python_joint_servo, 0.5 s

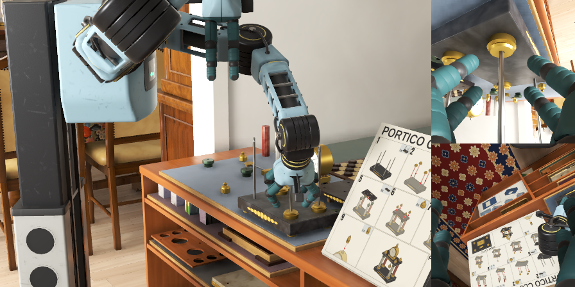R joints 128 73 -84 136 130 -109 -19, 269 -232 424, 0 0 -100, 0 100 0, 112, tips 19 -66 131, 19 66 131, -19 66 131, -19 -66 131. L joints 81 -12 -116 65 -94 102 -99, 408 28 100, -2 61 -79, -100 -3 1, 45, tips 18 31 131, 19 -31 131, -19 -30 131, -19 31 131. Torso joints 752. Base. Camera 276 -1463 603, -2 97 -25, 100 1 -2
right.servo_j([2.236, 1.271, -1.475, 2.379, 2.264, -1.904, -0.331])
right.gripper.move(0.112)
right.move_thumb(0.019, -0.066, 0.131)
right.move_index(0.019, 0.066, 0.131)
right.move_middle(-0.019, 0.066, 0.131)
right.move_ring(-0.019, -0.066, 0.131)
left.servo_j([1.411, -0.203, -2.028, 1.136, -1.645, 1.774, -1.734])
left.gripper.move(0.045)
left.move_thumb(0.018, 0.031, 0.131)
left.move_index(0.019, -0.031, 0.131)
left.move_middle(-0.019, -0.030, 0.131)
left.move_ring(-0.019, 0.031, 0.131)
torso.move(0.752)
base.move(0.000, 0.000, 0.000)

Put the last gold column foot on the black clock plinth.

right.servo_j([2.235, 1.269, -1.475, 2.380, 2.264, -1.902, -0.329])
left.servo_j([1.569, -0.295, -1.835, 0.970, -1.377, 1.993, -1.497])
left.move_thumb(0.018, 0.030, 0.131)
left.move_middle(-0.019, -0.031, 0.131)
